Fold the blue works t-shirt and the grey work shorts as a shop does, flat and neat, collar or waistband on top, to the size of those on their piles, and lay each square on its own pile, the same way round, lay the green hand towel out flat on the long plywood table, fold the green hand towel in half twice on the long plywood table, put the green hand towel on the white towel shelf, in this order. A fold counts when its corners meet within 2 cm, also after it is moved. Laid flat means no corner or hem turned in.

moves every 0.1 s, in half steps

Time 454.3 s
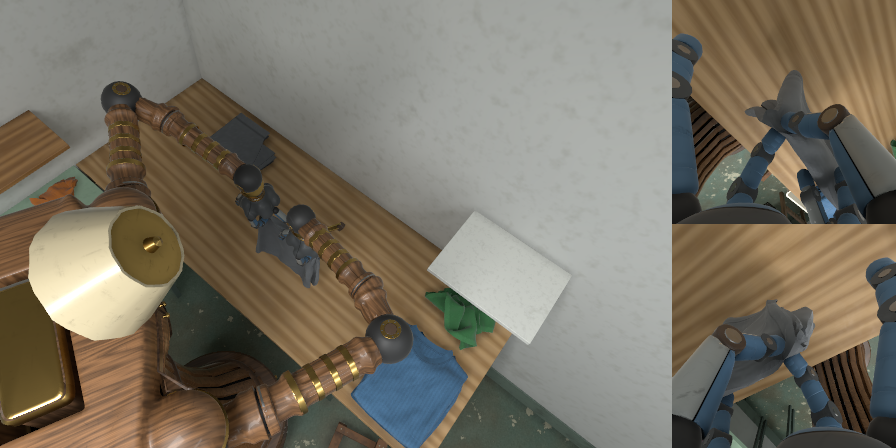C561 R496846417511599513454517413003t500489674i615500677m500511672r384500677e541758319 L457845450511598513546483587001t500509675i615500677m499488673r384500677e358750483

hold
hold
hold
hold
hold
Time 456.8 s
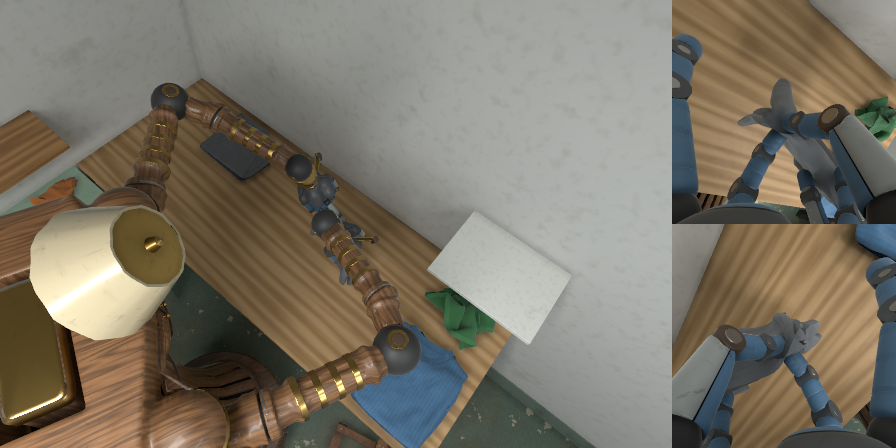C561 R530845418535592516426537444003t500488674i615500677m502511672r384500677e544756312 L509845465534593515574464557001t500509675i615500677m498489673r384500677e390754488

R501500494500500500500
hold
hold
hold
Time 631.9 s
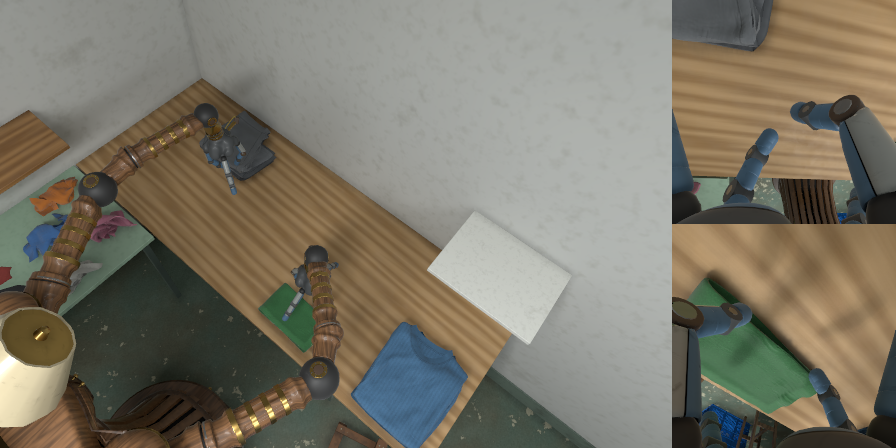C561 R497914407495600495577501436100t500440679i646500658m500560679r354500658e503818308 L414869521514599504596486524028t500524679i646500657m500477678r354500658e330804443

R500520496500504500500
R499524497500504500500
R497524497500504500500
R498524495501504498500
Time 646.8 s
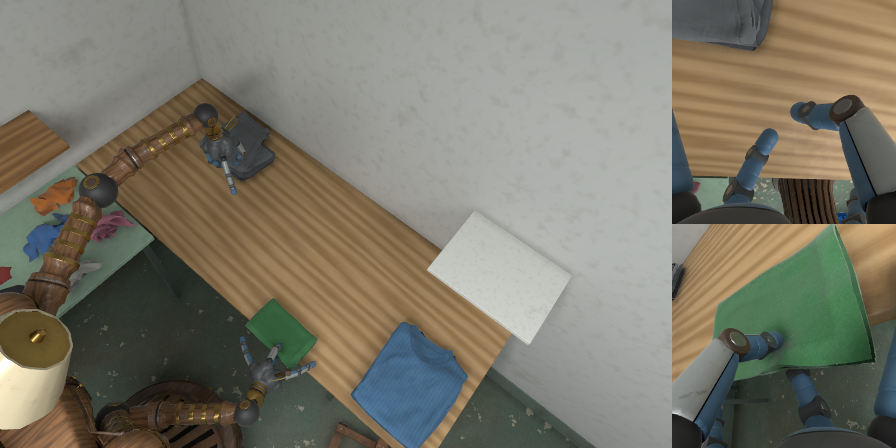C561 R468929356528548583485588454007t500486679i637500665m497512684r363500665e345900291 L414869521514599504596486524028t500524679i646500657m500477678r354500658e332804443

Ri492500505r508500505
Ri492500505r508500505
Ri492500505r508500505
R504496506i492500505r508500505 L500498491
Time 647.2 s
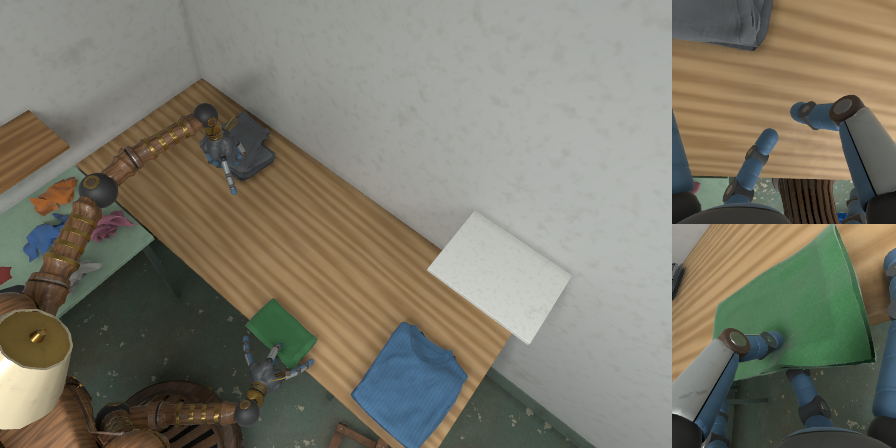C561 R468929356527548583485587454007t500486679i627500671m497512684r373500671e345900291 L414869521514599504596486524028t500524679i646500657m500477678r354500658e332804443

R504492506i491500505r509500505 L500498485
R502486505i491500504r509500504 L500496476
R502480505t500516491i493500503r507500503e501498507 L500494465499502497500
R502472505i496500502e502498510 L498492451
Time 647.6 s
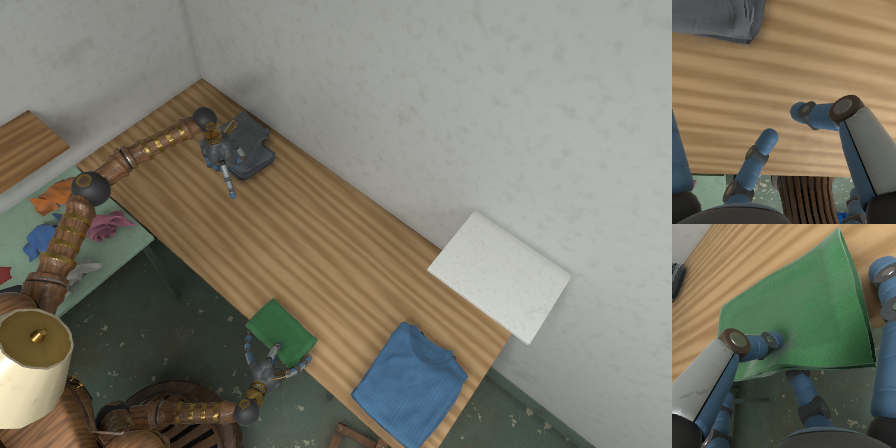C561 R468926356527549583485587454006t500486679i617500676m496512684r383500676e345900292 L414868515515599504596485523028t500524679i646500657m500477678r354500658e326804444

R505466504e506500507 L497494442500500496500
R508466508505500498500e509504504 L499494438
R508472506t500512494i499500501m503476487r501500501e511506505 L499494438499500497500
R509472508t500508496m503482491e515506506 L499492436499500497500
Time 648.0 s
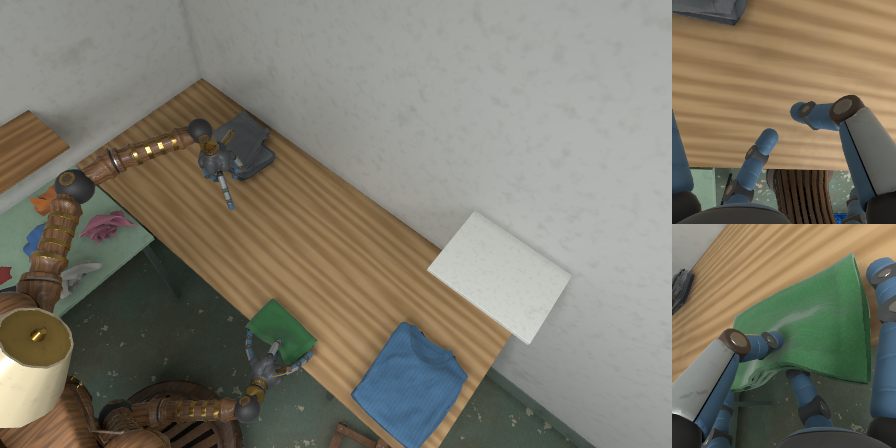C561 R470919359528547584486588455006t500486680i616500677m497512684r384500677e347900293 L414867502517598505596483524028t500524679i646500657m500477678r354500658e314803445

R512472512503500499500 L499490436500500496500
R513474515 L499492438
R515474515503500499500 L498494440499500497500
R515472515e524510510 L499492438499500497500
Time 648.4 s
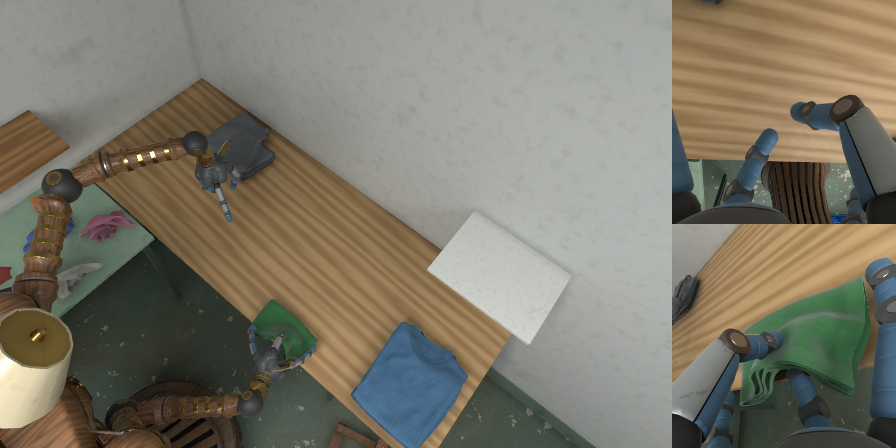C561 R473914363528546584486589456007t500485680i615500678m497512684r385500677e351903294 L414866489519598506595480524028t500524679i646500657m500477678r354500658e305803445

R514472513500500500500e527510512 L499492438500500496500
R516472514499500502500e531512509 L499492438
R515472515497500501500 L499492438499502497500
R518472514497500501500 L499494438499502497500
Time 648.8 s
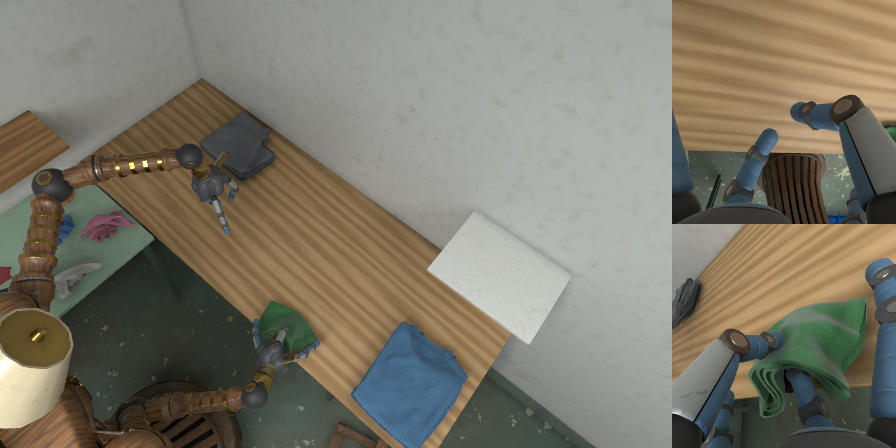C561 R476908366527548583485588454007t500485680i615500678m497512684r385500677e358905296 L414865476522597506595477523028t500524679i646500657m500477678r354500658e299802444

R518470514497500501500 L498494440499500497500
R519470517497500501500e551526489 L500494441499500497500e486508498
R519470517497500501500e560536472 L500494441499500497500
R518474514t500510495i500500499m503479489e560534467 L499494447499500497500
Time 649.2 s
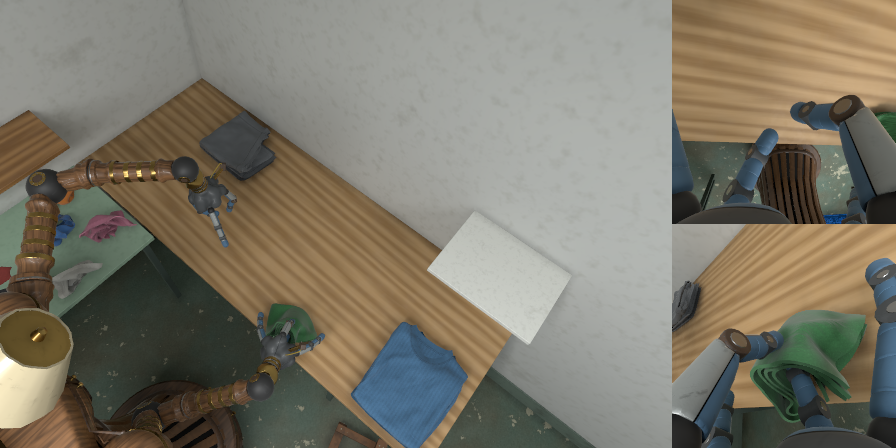C561 R480901371527551582484586452007t500486680i615500678m497512684r385500677e369911293 L414864463524597507594475523028t500524679i646500657m500477678r354500658e294802443

R513480510498500499500t500512493m503476487e550526472 L499494458
R508486506t500513493m503474486e539518476 L499496473
R504492502t500514492i501500500m503472484e529514478 L498496484
Rt500516491m503470482e517508486 L500498491501500498500
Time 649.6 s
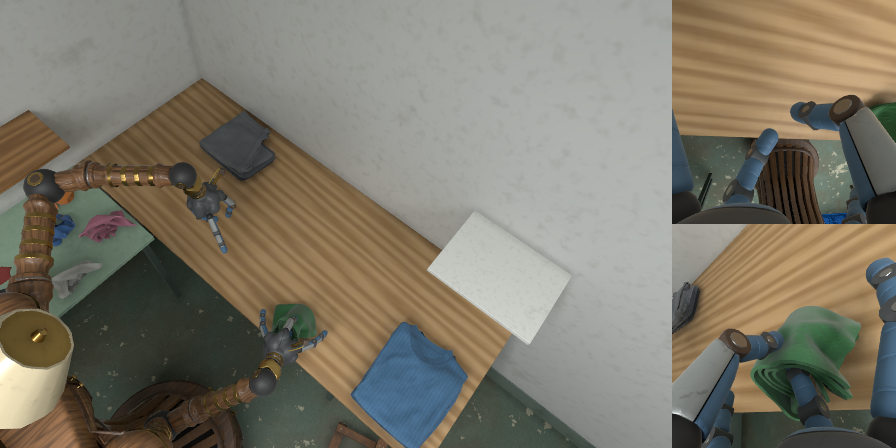C561 R482899372527552581484586451006t500486680i616500677m497511684r385500677e378916287 L414864458525597506594474523028t500524679i646500657m500477678r354500658e293802443

R501498498t500516490m503469481
hold
hold
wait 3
L502498496
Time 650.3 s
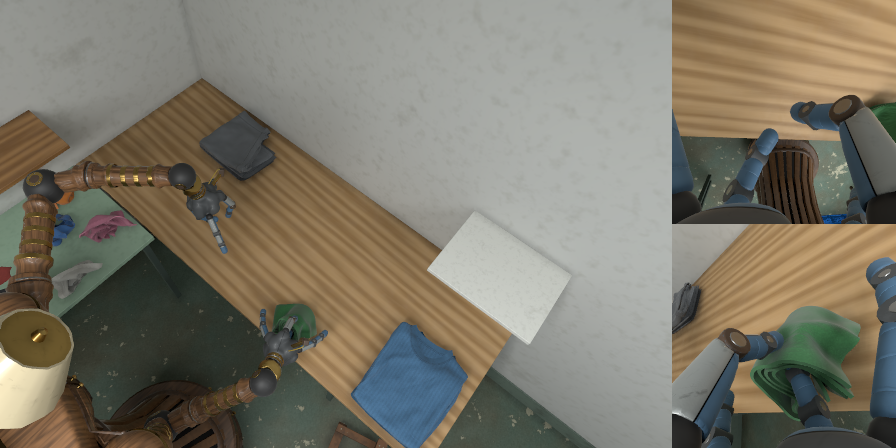C561 R482899372527551582484586451006t500486679i616500677m497511684r385500677e378916287 L414864458525597507594474523028t500524679i646500657m500477678r354500658e292802443

hold
R499498497499500502500
hold
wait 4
L501496498
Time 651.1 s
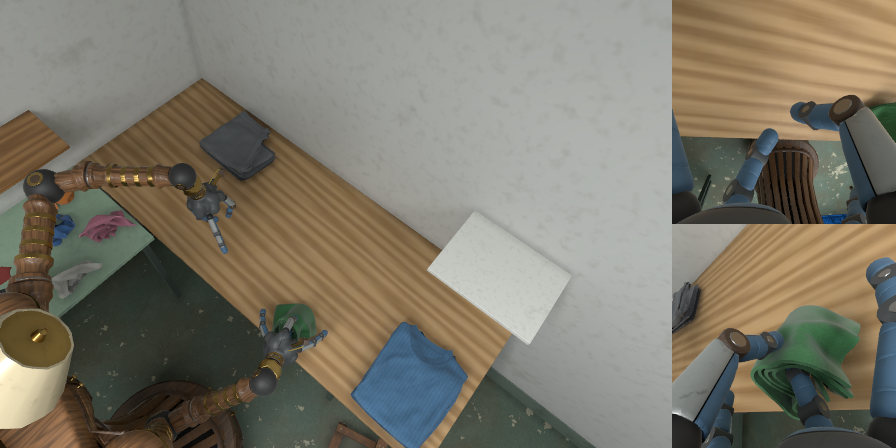C561 R482899372527552581484585451006t500486679i616500677m497511684r385500677e379916287 L414864458525597507594474523028t500524679i646500657m500477678r354500658e293802443

R500494496e501494498 L501490498e505498502
R500486496e501486498 L500484496e504490502
R501478498e502480501 L500480496e504482502
R501474498e502474501 L499474497e504478502
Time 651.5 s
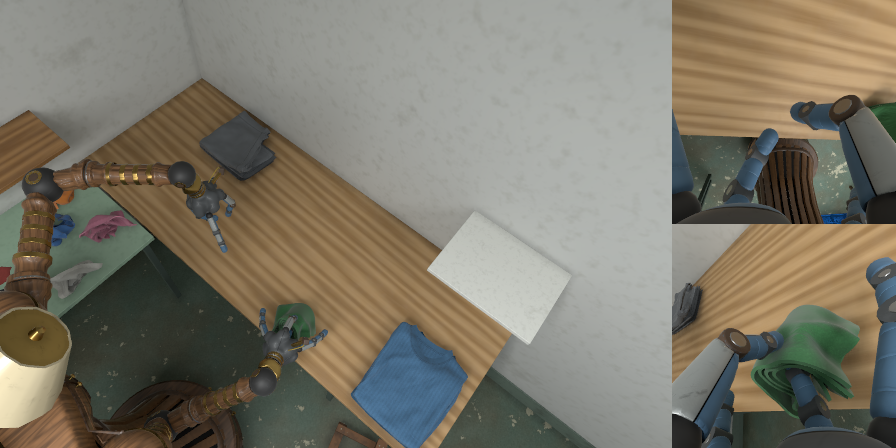C561 R482896372527552581484586451006t500486679i616500677m497511684r385500677e379913287 L414861458525597507594474523028t500524679i646500657m500477678r354500658e293799443

R500468496e501470498 L499466497e504472502
R500462496e501464498 L500462496e504466500
R499456497e503460499 L500456496e506460501
R501452498e507460499 L501450498e506456501
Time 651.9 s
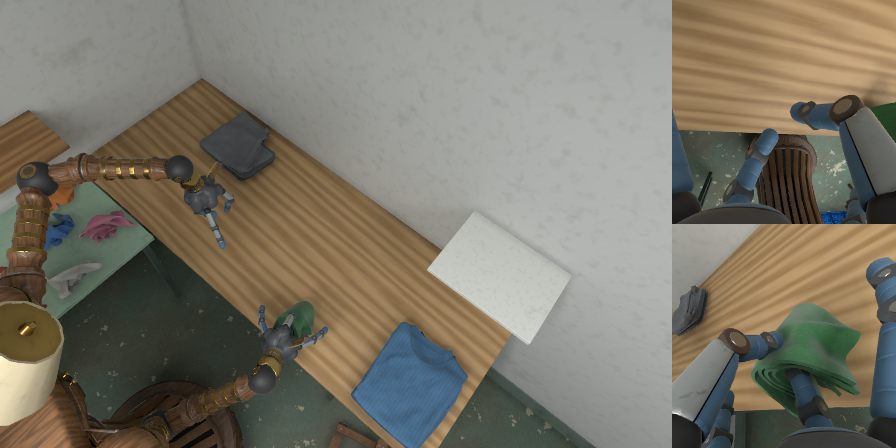C561 R482888372527552581484585451006t500486679i616500677m497511684r385500677e379905287 L414853458525597507594474523028t500524679i646500657m500477678r354500658e293791443

R501448498e512462499 L501446498e506454501
R500450496e510462498 L500450496e506458501
R500454496e505460498 L500454496e504460500
R499458497e500458500 L500456496e504462502
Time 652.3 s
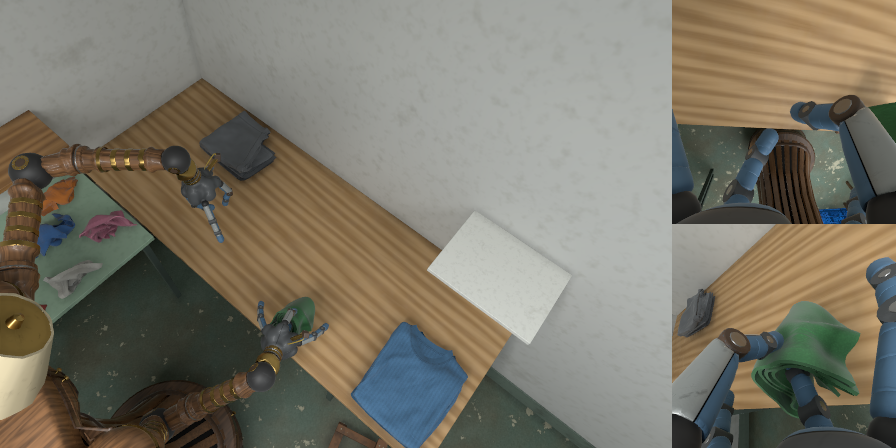C561 R482877372526552581484585451006t500486679i616500677m497511684r385500677e380896286 L414842458525597507594474523028t500524679i646500657m500477678r354500658e293781443

R501460498e499458502 L499458497e504462502
R501458498e502460501 L499458497e506462501
R500458496e503460499 L502456496e506462501
R500456496e503460499 L502456496e506460501
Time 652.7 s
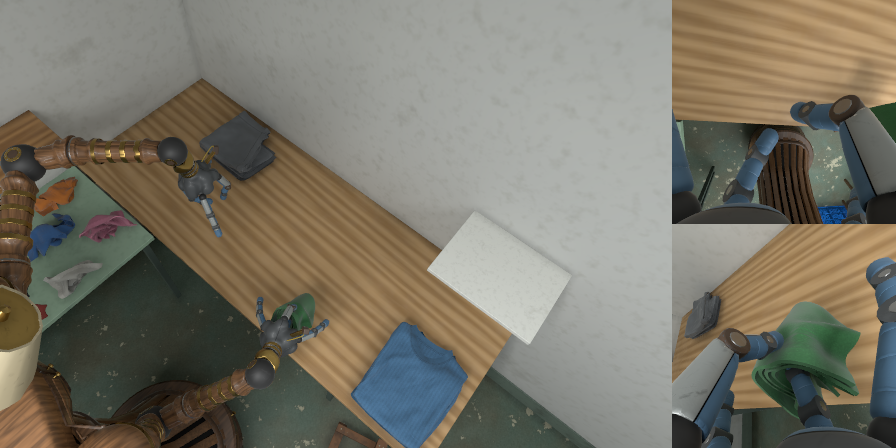C561 R482868372527552581484585451006t500486679i616500677m497511684r385500677e380887287 L414833459525597507594474523028t500524679i646500657m500477678r354500658e293772443

R500456496e504460500 L500456496e504460500
R502458496e503460499 L500458496e504462502
R501456498e503458499 L500456496e504462502
R499454497e503458499 L499454497e506458501
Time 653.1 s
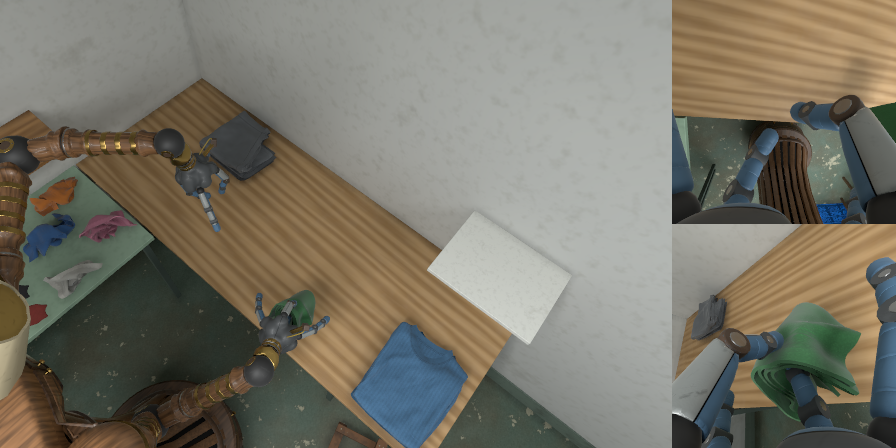C561 R482858372527552581484585451006t500486679i616500677m497511684r385500677e380877286 L414823458525597507594474523028t500524679i646500657m500477678r354500658e293762443

R500458496e500458500 L499456497e504460500
R500458496e502458501 L500454496e506460501
R499458497e502460501 L500456496e506460501
R500458496e502460501 L502458496e506462501
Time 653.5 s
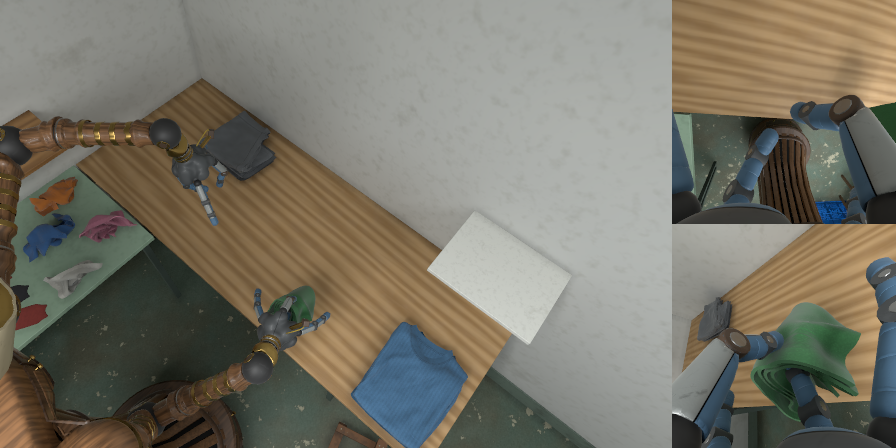C561 R482849372527552581484585451006t500486679i616500677m497511684r385500677e380868287 L414813458525597507594474523028t500524679i646500657m500477678r354500658e293752443

R500456496e504460500 L502456496e506462501
R502458496e503460499 L500456496e506462501
R502456496e504460500 L500456496e504460502
R499458497e503460499 L499458497e504462502
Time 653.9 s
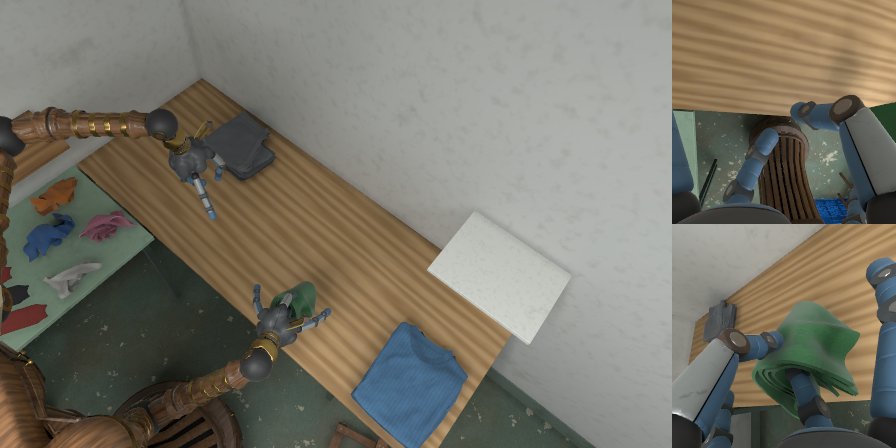C561 R482840372527552581484585451006t500486679i616500677m497511684r385500677e380859287 L414804458525597507594474523028t500524679i646500657m500477678r354500658e293743443

R499458497e503460499 L499456497e506462501
R499458497e502460501 L500458496e506462501
R500458496e502460501 L500456496e506462501
R500458496e503460499 L500456496e506462501
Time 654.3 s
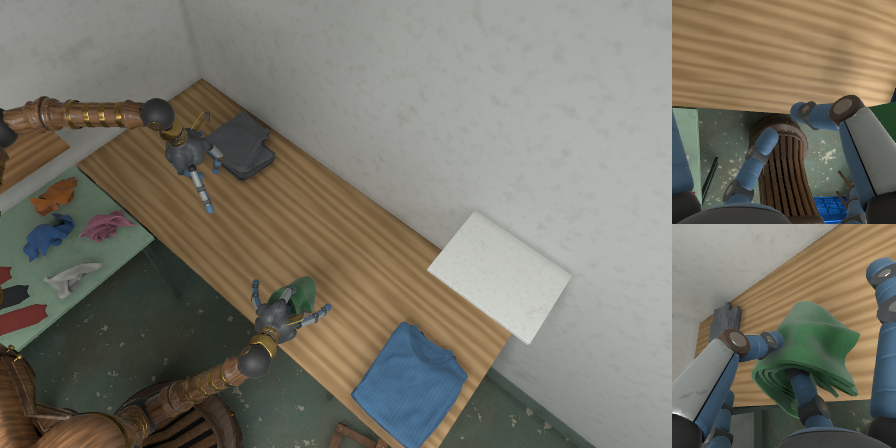C561 R482831372527552581484585451006t500486679i616500677m497511684r385500677e380849287 L414795459525597507594474523028t500524679i646500657m500477678r354500658e293734443

R500456496e504460500 L502456496e506460501
R500458496e504460500 L502458496e506462501
R502460496e503460499 L500458496e506462501
R502458496e503460499 L500456496e504462502
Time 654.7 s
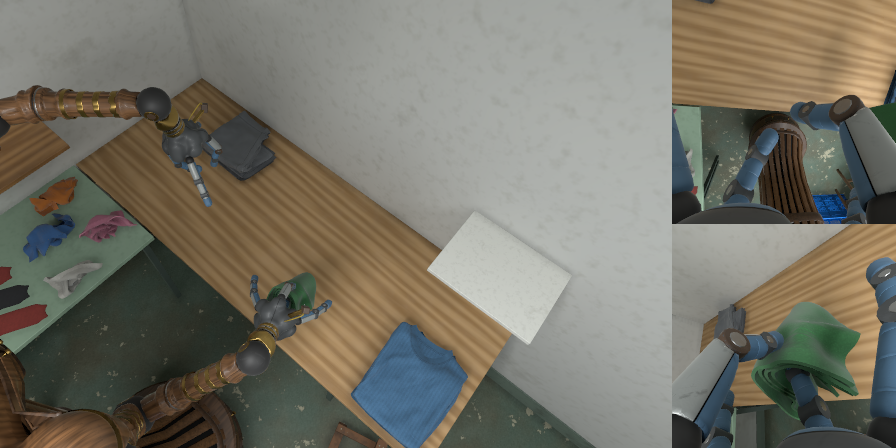C561 R482821372527552581484585451006t500486679i616500677m497511684r385500677e380840286 L414786459525597507594474523028t500524679i646500657m500477678r354500658e293725443

R500456496e503460499 L500456496e504460500
R500458496e502460501 L500458496e506462501
R500458496e502460501 L500456496e506462501
R500458496e503460499 L500458496e506462501
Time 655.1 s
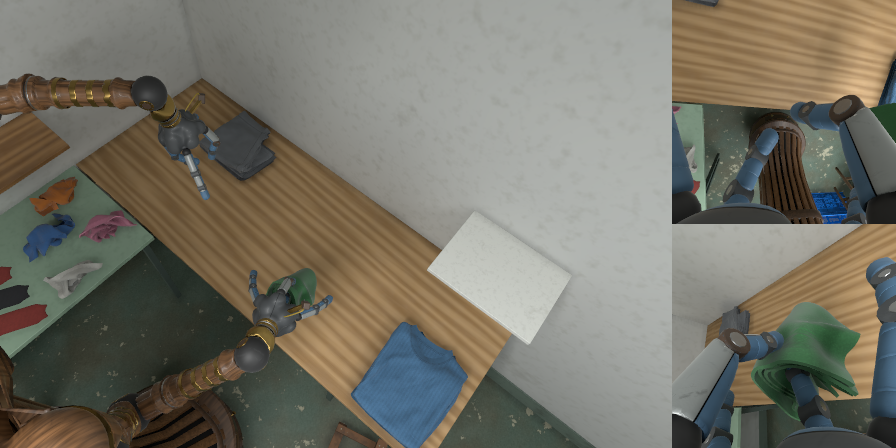C561 R482812372527552581484585451006t500486679i616500677m497511684r385500677e380831287 L414777458525597507594474523028t500524679i646500657m500477678r354500658e293716443

R499458497e503460499 L500456496e506460501
R499458497e502460501 L500458496e506462501
R500462496e499460502 L500462496e505464502
R500468496e495458502 L499468497e505468502
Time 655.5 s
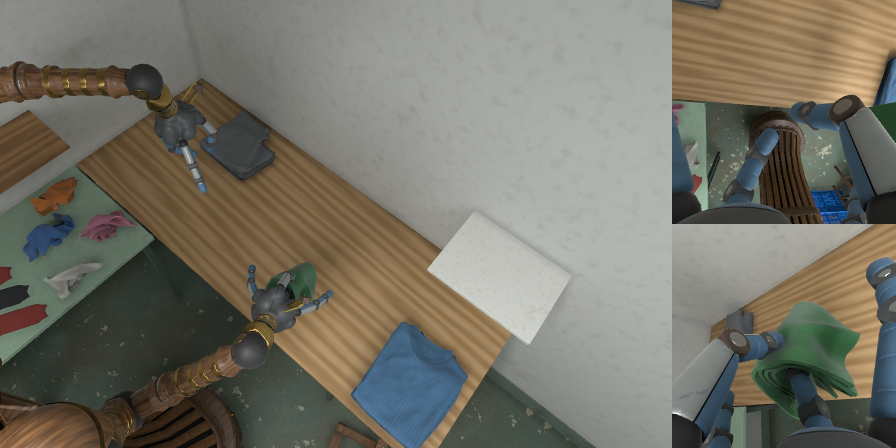C561 R482803372527552581484585451006t500486679i616500677m497511684r385500677e379821287 L414768458525597507594474523028t500524679i646500657m500477678r354500658e293707443

R500476496e496466500 L499474497e505476502
R500482496e500480500 L502480496e506484501
R500488496e504492500 L502486496e506492501
hold
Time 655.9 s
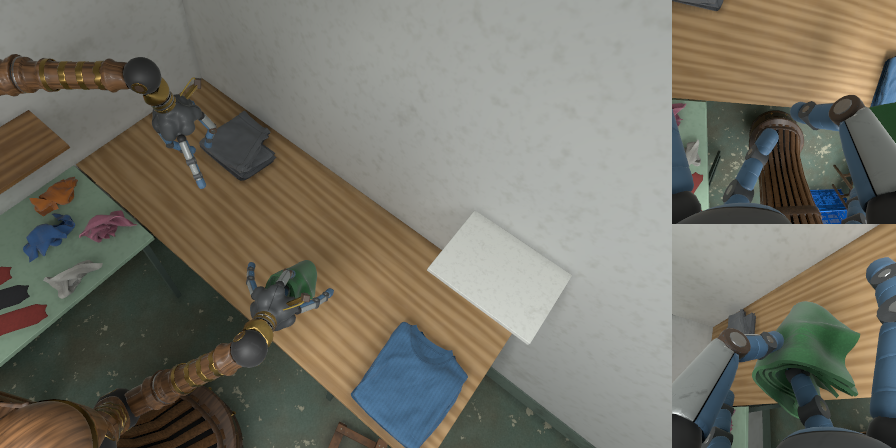C561 R482799372527552581484585451006t500486679i616500677m497511684r385500677e378816287 L414764459525597507594474523028t500524679i646500657m500477678r354500658e293702443

hold
hold
hold
hold
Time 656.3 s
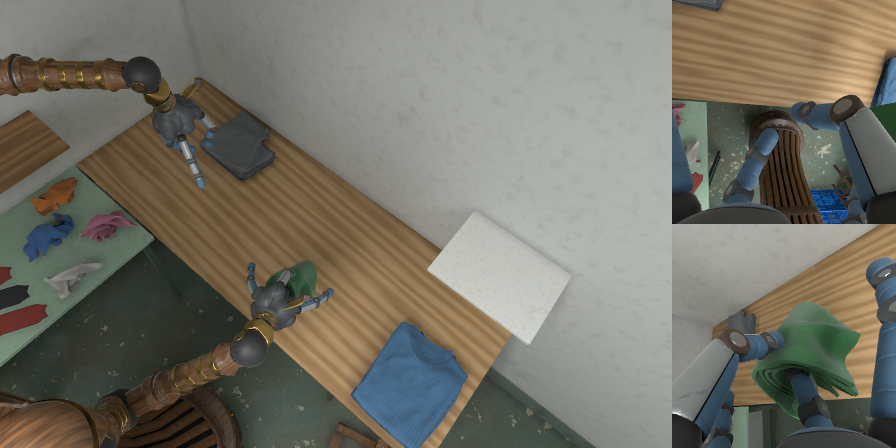C561 R482799372527552581484585451006t500486679i616500677m497511684r385500677e378816287 L414764459525597507594474523028t500524679i646500657m500477678r354500658e293702443

hold
hold
hold
hold
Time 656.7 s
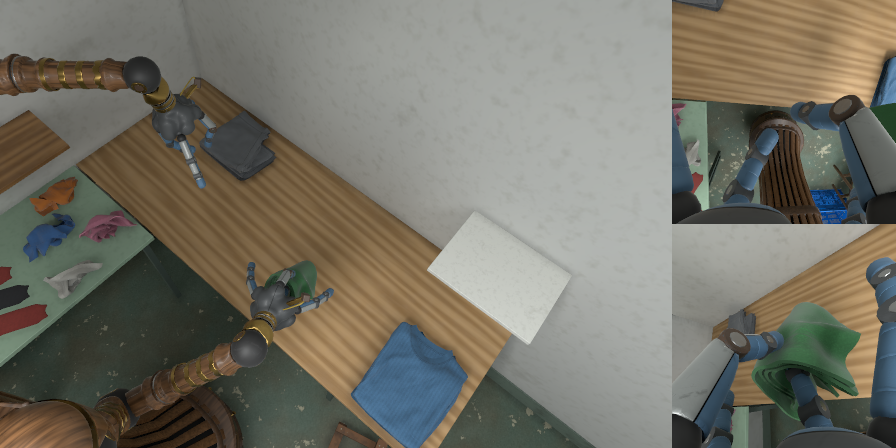C561 R482799372527552581484585451006t500486679i616500677m497511684r385500677e378816287 L414764459525597507594474523028t500524679i646500657m500477678r354500658e293702443

hold
hold
hold
hold
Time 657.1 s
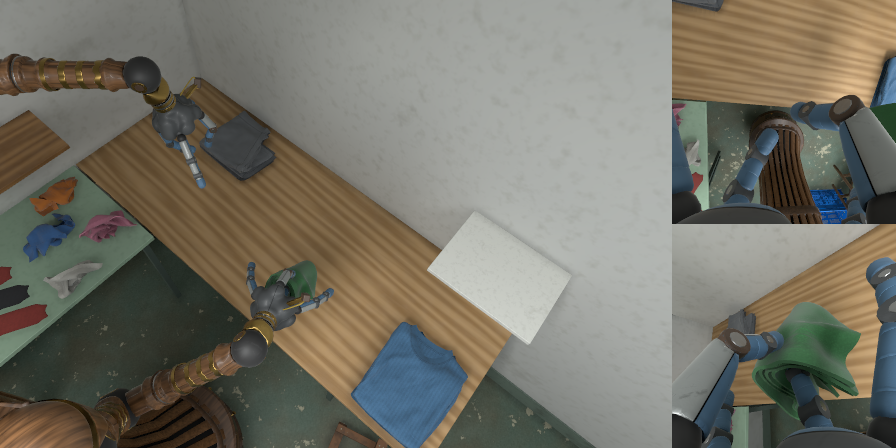C561 R482799372527552581484585451006t500486679i616500677m497511684r385500677e378816287 L414764459525597507594474523028t500524679i646500657m500477678r354500658e293702443

hold
hold
hold
hold
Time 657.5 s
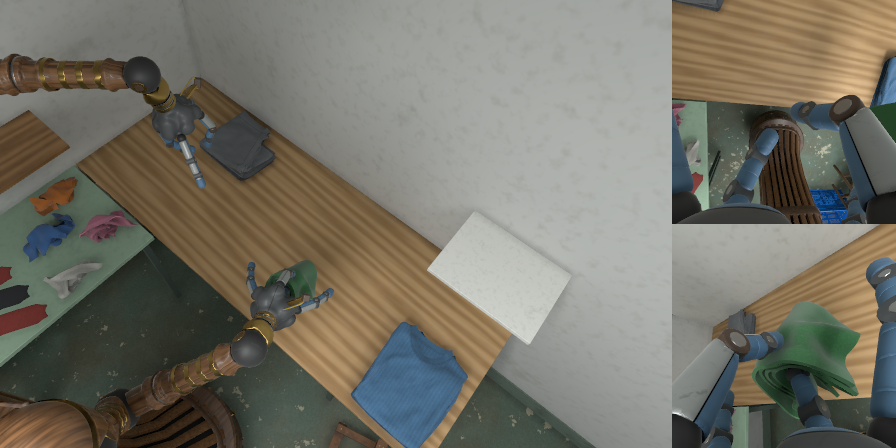C561 R482799372527552581484585451006t500486679i616500677m497511684r385500677e378816287 L414764459525597507594474523028t500524679i646500657m500477678r354500658e293702443

hold
hold
hold
hold
hold
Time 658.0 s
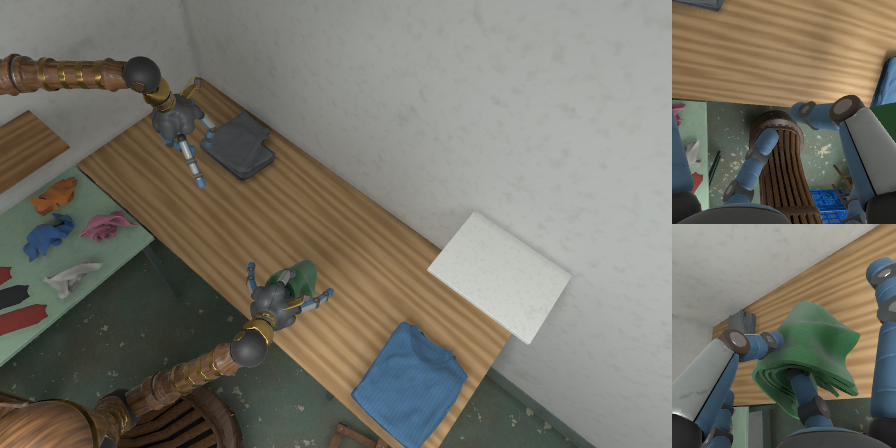C561 R482799372527552581484585451006t500486679i616500677m497511684r385500677e378816287 L414764459525597507594474523028t500524679i646500657m500477678r354500658e293702443

hold
hold
hold
hold
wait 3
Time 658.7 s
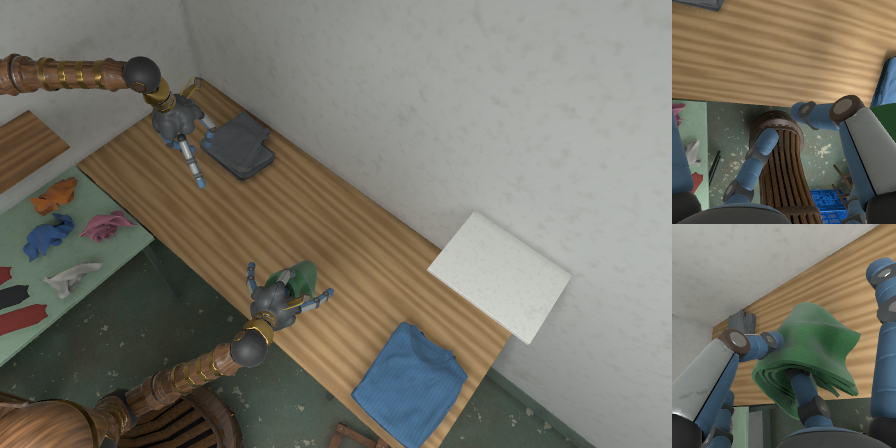C561 R482799372527552581484585451006t500486679i616500677m497511684r385500677e378816287 L414764459525597507594474523028t500524679i646500657m500477678r354500658e293702443

hold
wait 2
R499494497 L500492496
R499480497e504484500 L500480496e506484501
R500464496e503466499 L500464496e506468501
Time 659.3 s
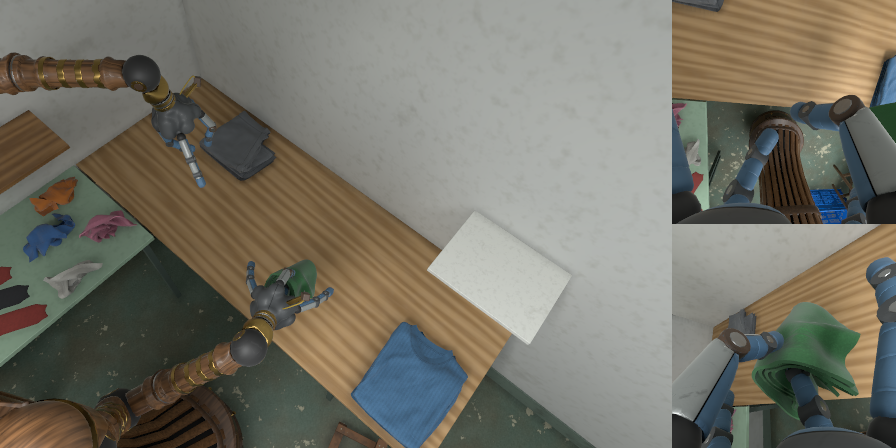C561 R482797373527552581484585451006t500486679i616500677m497511684r385500677e379815287 L414762459525597507594474523028t500524679i646500657m500477678r354500658e293700443

R501454494e507458499 L501452494e506458501
R501450494e512462499 L499450493e506458501
R500452496e510462498 L500450496e506458501
R502462496e500460500 L500460496e506464501
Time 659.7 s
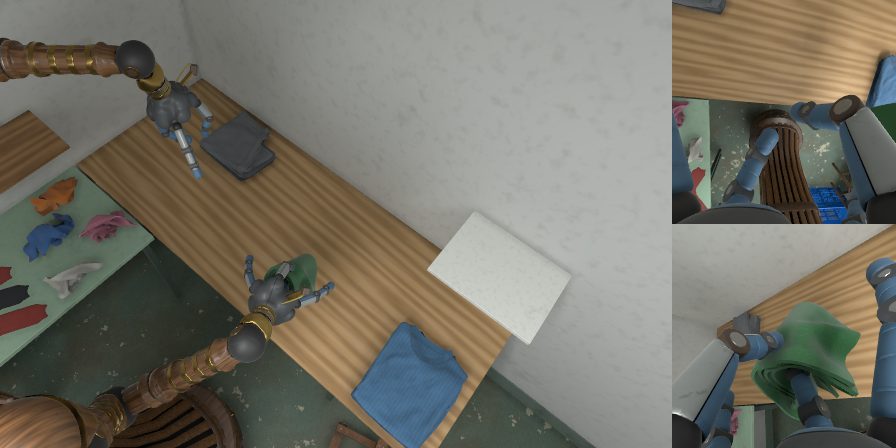C561 R482787372526552581484585451006t500486679i616500677m497511684r385500677e380805287 L414751459525596507594474523028t500524679i646500657m500477678r354500658e293690443

R502478496e493466501 L500478496e505476502
hold
hold
hold
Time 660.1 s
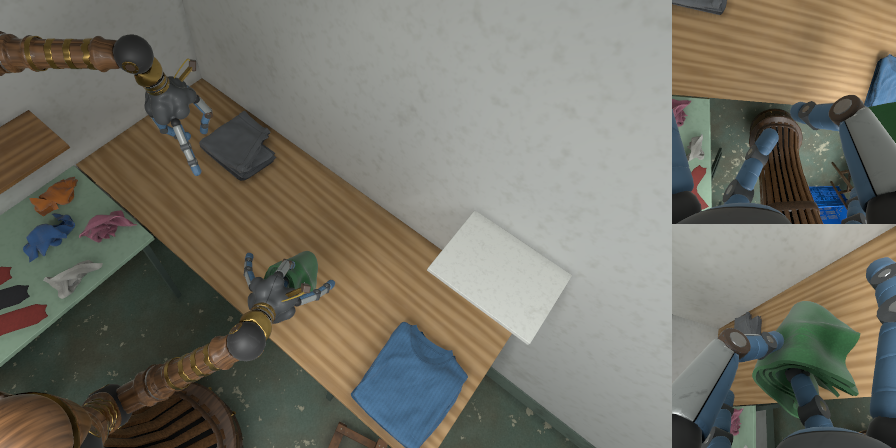C561 R482784372527552581484585451006t500486679i616500677m497511684r385500677e378801287 L414749459525597507594474523028t500524679i646500657m500477678r354500658e292687443

hold
hold
hold
hold
